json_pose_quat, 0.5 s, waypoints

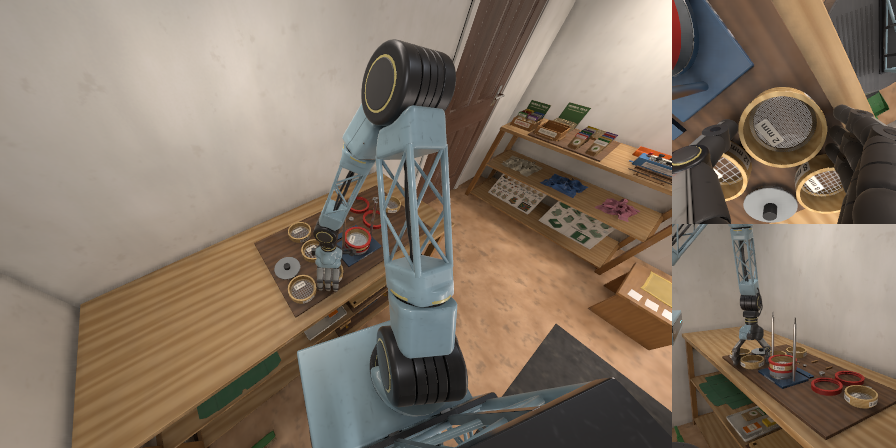R 489 63 46, 0 0 -100, -94 35 0, 126, tips 0 -76 176, 30 73 178, 0 74 178, -30 74 178. Head -17 48. Camera 15 180 884, 64 -20 -74, -29 -96 0
{"arm": {"position": [0.489, 0.063, 0.046], "rotation": [0.001, 0.571, -0.821, 0.001], "gripper": 0.126, "thumb": [0.000, -0.076, 0.176], "index": [0.030, 0.073, 0.178], "middle": [0.000, 0.074, 0.178], "ring": [-0.030, 0.074, 0.178]}, "head": [-0.297, 0.838]}

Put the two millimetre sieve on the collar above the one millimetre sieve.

{"arm": {"gripper": 0.096, "thumb": [0.000, -0.062, 0.176], "index": [0.030, 0.055, 0.178], "middle": [0.000, 0.056, 0.178], "ring": [-0.030, 0.056, 0.178]}}
